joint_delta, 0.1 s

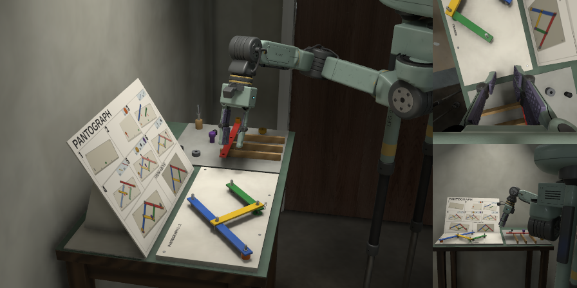R joints 96 89 -72 109 -80 88 -12, 640 -275 100, 31 16 -94, 45 -90 -1, 34. Torso joints 619. Base. Camera 1481 759 706, -55 -72 -42, -79 61 0

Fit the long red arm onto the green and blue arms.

R539487511458524535364500 B500500500
